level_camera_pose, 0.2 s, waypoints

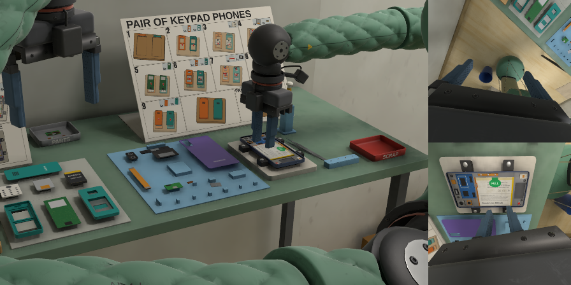R 121 543 1237, 0 100 -1, 64 0 -77, 30. L -204 301 784, 0 100 0, 64 0 77, 110. Camera 604, 1 41 91, 100 -3 0
R530636559500600499564500423030 L449575446500600500564500577110

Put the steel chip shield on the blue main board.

R519635548500600500593499463029 L449576446
